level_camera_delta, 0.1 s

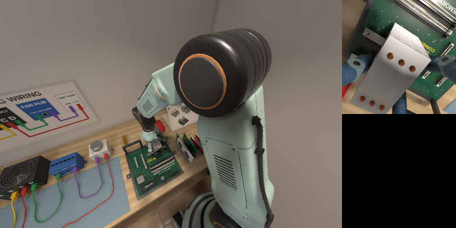R -102 569 339, 2 100 2, -86 3 -51, 67, tips 0 -43 147, 35 21 147, -35 20 146. Base. Camera 697, 0 70 71, 100 0 0

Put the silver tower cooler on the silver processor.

R500480500500500500488t500497500i490494500m510494500 B500500500
